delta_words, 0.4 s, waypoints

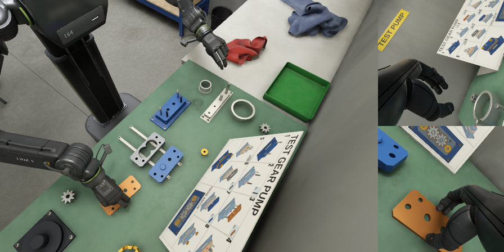R -200 674 99, 1 100 0, 71 -1 -70, 41, tips 13 14 104, 20 67 105, 5 69 105, -8 33 52, -17 33 47. L 143 523 541, 56 72 -41, -19 60 78, 22, tips 13 -22 104, 20 -57 105, 6 -57 105, -8 -34 55, -18 -33 50. Base. Camera 690, 4 88 47, 100 -4 0

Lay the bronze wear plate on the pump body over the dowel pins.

R up 13 near 1 tipaway 0 close 15t503531491i499486498m500485497r500500498l500500497 L near 2 tipaway 0 close 1t500500500i500500499r500500500l500500500 B500500500
